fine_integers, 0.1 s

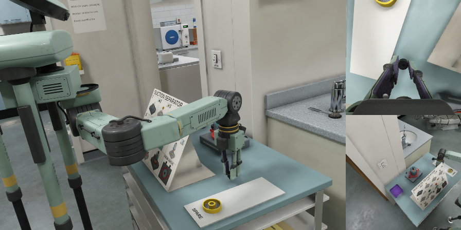R 678 -171 47, 0 1 -100, -54 84 1, 23. Base. Camera 382 -971 547, 14 94 -32, 97 -19 -12
67833,-17139,4681,8917,-30105,-138,2299,0,0,0

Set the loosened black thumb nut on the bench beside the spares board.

67640,-17444,3081,8910,-30083,-6,3720,-6,8,0
